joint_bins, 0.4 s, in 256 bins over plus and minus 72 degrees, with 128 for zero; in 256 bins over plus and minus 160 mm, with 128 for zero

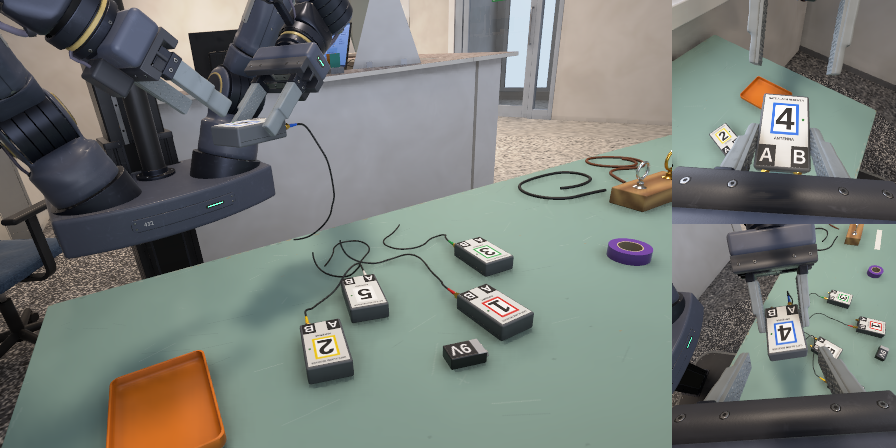R joints -4 35 7 74 25 78 82, 512 -39 311, -16 72 -67, 98 21 0, 74. L joints 8 24 20 102 28 41 93, 496 37 272, 21 -74 -64, -96 -28 0, 54. Torso joints 502. Camera 1022 -207 362, -76 52 -40, 59 80 -9

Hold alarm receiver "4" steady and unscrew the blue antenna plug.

127 129 128 129 128 126 129 173 125 128 126 122 121 137 132 104 128
